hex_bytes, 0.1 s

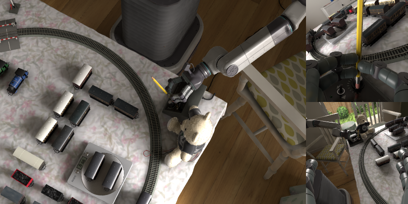R -337 978 884, 76 32 -57, -65 23 -73, 126, tips 0 -75 146, 12 74 147, -12 74 147. L 136 1254 534, -79 32 -53, -36 45 82, 0, tips 0 10 130, 12 -7 131, -12 -6 130. Camera 1336, 6 92 38, 100 -6 0

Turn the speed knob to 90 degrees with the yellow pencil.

802800803800800800000800800800800800800800800800800800800800800800FFF800800800800800800800800800
